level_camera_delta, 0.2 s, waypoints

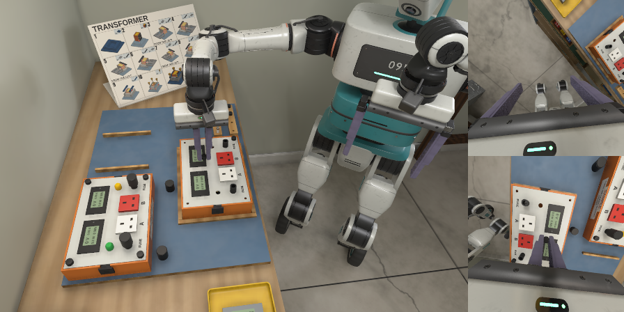R -60 634 618, 1 100 1, -99 1 -15, 13. L 327 477 464, 0 100 0, -90 0 45, 128. Base. Camera 771, 3 72 70, 100 -4 0

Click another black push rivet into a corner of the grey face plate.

R484501445499500501493 L500500499500500500500 B501500500
